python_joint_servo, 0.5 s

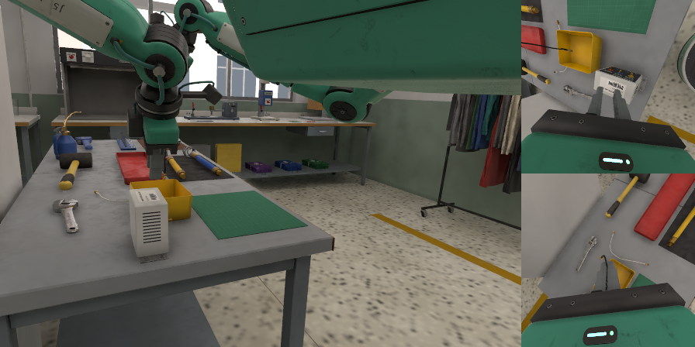R joints 57 15 -47 87 -137 81 17, 738 -21 281, 48 34 -81, 54 -84 -3, 1. L joints 93 23 -122 120 -136 66 13, 513 48 157, 48 -9 -88, -86 17 -48, 20. Torso joints 746. Base. Camera -74 249 296, 78 -58 -23, -59 -81 5
right.servo_j([0.995, 0.267, -0.825, 1.514, -2.384, 1.412, 0.294])
right.gripper.move(0.001)
left.servo_j([1.632, 0.402, -2.122, 2.100, -2.369, 1.149, 0.227])
left.gripper.move(0.020)
torso.move(0.746)
base.move(0.000, 0.000, 0.000)

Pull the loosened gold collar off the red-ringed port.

right.servo_j([1.067, 0.161, -0.867, 1.355, -2.459, 1.439, 0.375])
right.gripper.move(0.000)
